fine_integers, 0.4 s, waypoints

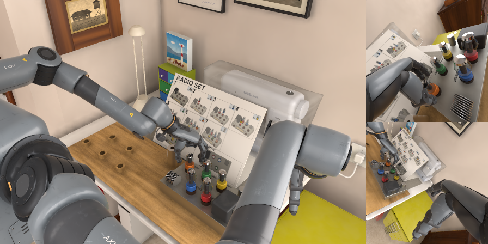R 437 -499 330, 0 0 -100, 96 29 0, 96, tips 17 -13 122, 29 106 123, 6 107 125, -18 107 121. L 602 -117 122, 0 -2 -100, -70 72 -1, 56, tips 17 -10 124, 27 -83 125, 6 -83 125, -13 -40 64. Camera -138 -598 874, 68 47 -56, 56 -83 -1
43742,-49928,33029,18676,25251,23,9600,1685,-1270,12194,2906,10596,12350,560,10700,12461,-1797,10679,12108,60217,-11740,12204,11729,-29008,315,5643,1658,-971,12380,2679,-8254,12510,560,-8274,12464,-1312,-3979,6393

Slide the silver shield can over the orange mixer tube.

43746,-49923,33030,18677,25249,23,9600,1682,-1267,12194,2905,10593,12350,560,10697,12462,-1797,10676,12109,60124,-11767,12576,11733,-29003,312,5838,1633,-950,12382,2658,-8374,12505,560,-8428,12460,-1331,-4005,6554
